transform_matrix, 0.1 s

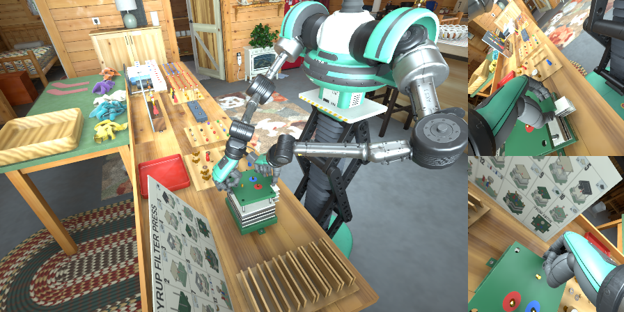R 498 85 128, -25 2 -97, 96 -8 -25, 0, tips 21 44 80, 17 48 125, 6 43 74, -10 40 66, -22 39 60. L 354 102 135, 0 0 -100, 9 100 0, 26, tips 14 -24 124, 23 -65 125, 5 -65 125, -10 -43 56, -22 -42 51. Base. Camera 736 661 719, -33 -74 -58, -90 44 -5
right matrix: 0.087 0.963 -0.254 0.498 0.996 -0.084 0.020 0.085 -0.002 -0.254 -0.967 0.128; gripper: 0.000; thumb: 0.021 0.044 0.080; index: 0.017 0.048 0.125; middle: 0.006 0.043 0.074; ring: -0.010 0.040 0.066; little: -0.022 0.039 0.060
left matrix: -0.996 0.094 -0.003 0.354 0.094 0.996 0.000 0.102 0.003 0.000 -1.000 0.135; gripper: 0.026; thumb: 0.014 -0.024 0.124; index: 0.023 -0.065 0.125; middle: 0.005 -0.065 0.125; ring: -0.010 -0.043 0.056; little: -0.022 -0.042 0.051
base: 0.000 0.000 0.000

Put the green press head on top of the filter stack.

right matrix: 0.073 0.960 -0.272 0.495 0.997 -0.072 0.015 0.086 -0.006 -0.272 -0.962 0.127; thumb: 0.021 0.045 0.080; index: 0.020 0.034 0.119; middle: 0.006 0.044 0.074; little: -0.022 0.038 0.060
left matrix: -0.997 0.081 -0.010 0.358 0.081 0.997 0.000 0.100 0.010 -0.001 -1.000 0.137; gripper: 0.011; thumb: 0.015 -0.058 0.111; index: 0.021 -0.047 0.119; middle: 0.005 -0.047 0.118; ring: -0.011 -0.042 0.056
